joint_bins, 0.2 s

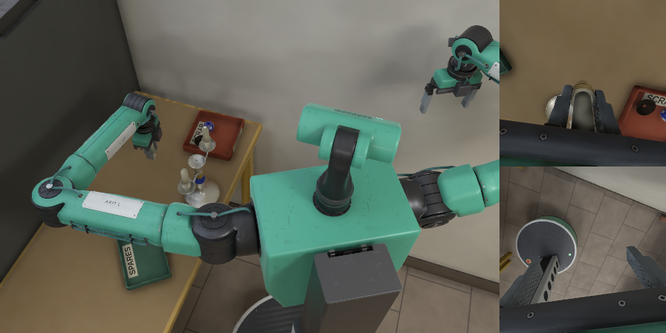R joints 17 113 8 126 -58 96 -144, 354 -415 1231, 0 0 -100, 0 -100 0, 110. L joints 84 68 -89 104 -94 85 104, 549 413 977, 1 0 -100, 92 -38 1, 28. Torso joints 676. Base. Camera -460 257 2207, 58 -9 -81, -17 -98 -1

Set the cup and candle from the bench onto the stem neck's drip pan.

128 128 128 128 128 128 128 255 134 124 134 153 132 141 158 42 128 128 128 128
